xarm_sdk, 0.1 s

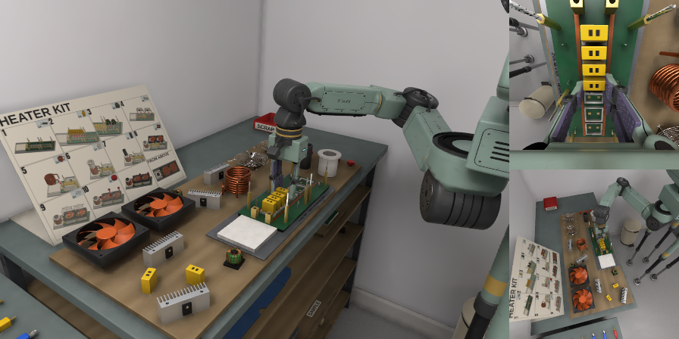R 607 -27 64, 0 0 -100, 100 3 0, 31. Base. Camera 203 724 514, 50 -75 -42, -82 -57 4
arm.set_servo_cartesian([606.5, -26.7, 63.8, -179.8, 0.0, 91.9])
arm.set_gripper_position(216)
base.move(0.0, 0.0, 0.0)

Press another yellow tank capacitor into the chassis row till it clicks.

arm.set_servo_cartesian([606.2, -26.7, 59.9, -179.8, 0.0, 91.9])
arm.set_gripper_position(147)
base.move(-0.2, 0.0, 0.0)
